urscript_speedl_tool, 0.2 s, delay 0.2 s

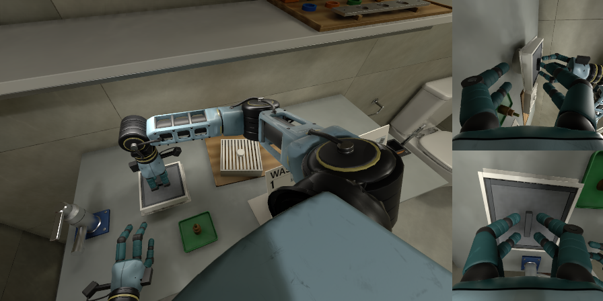R -216 540 301, -1 100 0, 42 0 -91, 23, tips 19 -19 132, 19 21 131, -19 18 131, -19 -20 131. L -233 542 127, -15 35 92, -6 -94 34, 56, tips 19 35 131, 19 -36 131, -19 -36 131, -19 35 131. Base. Head -46 52. Camera 645, 0 79 62, 100 0 0

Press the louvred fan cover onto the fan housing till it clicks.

speedl(in_tool([0.198, 0.013, -0.012, -0.01, 0.02, -0.70]), a=5) # right
rq_move(138) # right
set_thumb([0.000, 0.005, -0.003]) # right
set_index([0.000, 0.000, 0.000]) # right
set_middle([0.000, 0.000, 0.000]) # right
set_ring([0.000, 0.000, 0.000]) # right
speedl(in_tool([-0.002, 0.000, 0.000, 0.00, 0.00, 0.00]), a=5) # left
rq_move(128) # left
set_thumb([0.000, 0.000, 0.000]) # left
set_index([0.000, 0.000, 0.000]) # left
set_middle([0.000, 0.000, 0.000]) # left
set_ring([0.000, 0.000, 0.000]) # left
set_base([0.000, 0.000, 0.00])
set_head([0.00, 0.00])
